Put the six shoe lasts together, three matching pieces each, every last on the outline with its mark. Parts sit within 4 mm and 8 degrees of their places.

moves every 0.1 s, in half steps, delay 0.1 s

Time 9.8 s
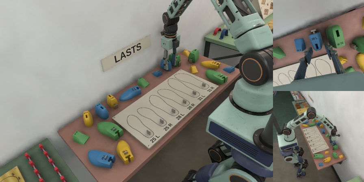C539 R531666512500600501577500564052e557538451

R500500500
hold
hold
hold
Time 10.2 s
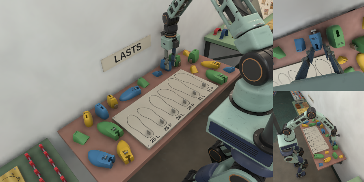C539 R531667512500600501577500564037e557538451

hold
hold
R499490498
R500480494
R499466477
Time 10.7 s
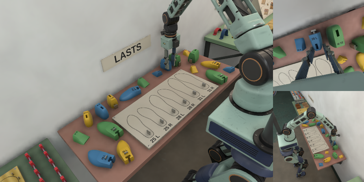C539 R531665511500600501577500564037e557536450

R496458455
R493460429
R491470408500498500500
R491480396
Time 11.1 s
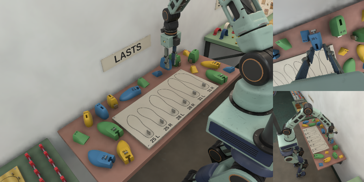C539 R530657496499600502577500564037e558525439

R490488394497498499500
R490492394497496499500
R491494396
R490494394
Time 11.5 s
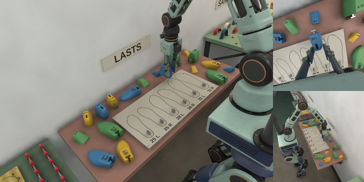C539 R528655473500600502575499566037e558516426

R491494396497496499500
R490494394
R489494392498496501500
R491496396
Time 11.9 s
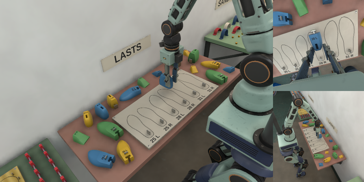C539 R525654449500600501574499568037e559510414

R491498398498498501500
R492502406
R494506424
R493508448
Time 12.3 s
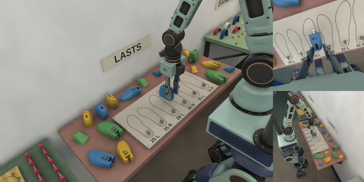C539 R524654429500600501573500568037e559507404

R497510465
R498510482500498500500
R499508492
R499504496500500500500
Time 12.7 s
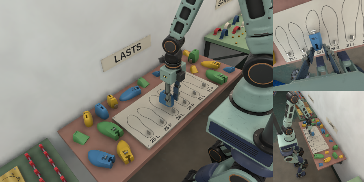C539 R523656423500600501573499569037e557508403

hold
hold
hold
R505498496
R511498490
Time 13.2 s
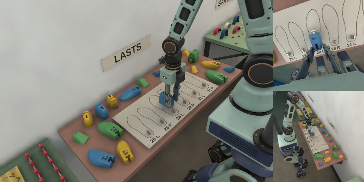C539 R523656423500600501573500569037e557507403

R515500482
R520500478
R517500482
R514498485
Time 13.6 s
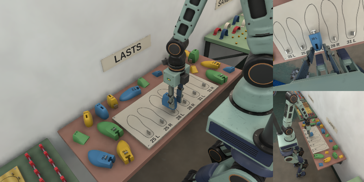C539 R527656419500600501573500569037e559506401

hold
hold
R500500500
hold
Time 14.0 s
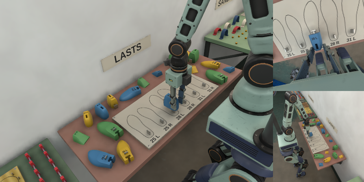C539 R528656418500600501573500569037e559506400

hold
R500506500
R499512498
R499514498
R500514500
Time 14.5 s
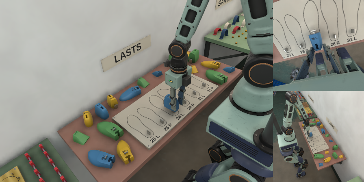C539 R528658418500600501573500569037e558507401

R500516500
R500518500
R500520500501500502500
R500520500
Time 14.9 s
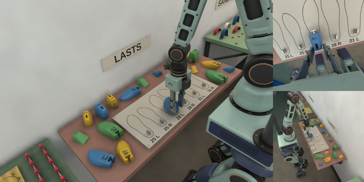C539 R528662418500600501573500569037e552509404

hold
R500504500
hold
hold
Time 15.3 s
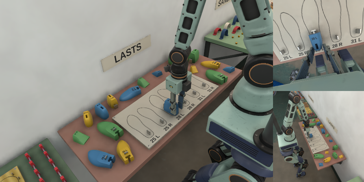C539 R528664418499600501573500569037e551510405

R500504500499500498512
hold
hold
hold
R500504500500500500500
